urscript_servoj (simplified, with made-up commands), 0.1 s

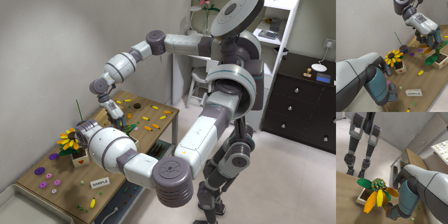R joints 99 9 -103 75 -54 74 83, 600 168 222, 6 3 -100, -90 44 -4, 40, tips 22 17 145, 22 99 146, 9 54 93. L joints 107 84 -104 111 88 -44 -3, 602 439 303, 0 0 -100, -87 49 0, 14, tips 24 -34 133, 26 -82 135, 9 -54 93. Torso joints 545. Base. Camera -27 1146 1271, 24 -73 -64, -95 -31 0
right: servoj([1.7218, 0.1534, -1.8057, 1.3175, -0.9407, 1.2902, 1.4414])
right: rq_move(170)
right: set_thumb([0.022, 0.017, 0.145])
right: set_index([0.022, 0.099, 0.146])
right: set_middle([0.009, 0.054, 0.093])
left: servoj([1.8719, 1.4673, -1.8225, 1.9457, 1.5431, -0.7702, -0.0449])
left: rq_move(225)
left: set_thumb([0.024, -0.034, 0.133])
left: set_index([0.026, -0.082, 0.135])
left: set_middle([0.009, -0.054, 0.093])
set_torso([0.545])
set_base([0.000, 0.000, 0.0000])

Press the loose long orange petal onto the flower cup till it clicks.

right: servoj([1.7344, 0.1542, -1.8150, 1.3184, -0.9469, 1.3071, 1.4449])
right: set_thumb([0.022, 0.016, 0.145])
right: set_index([0.022, 0.099, 0.147])
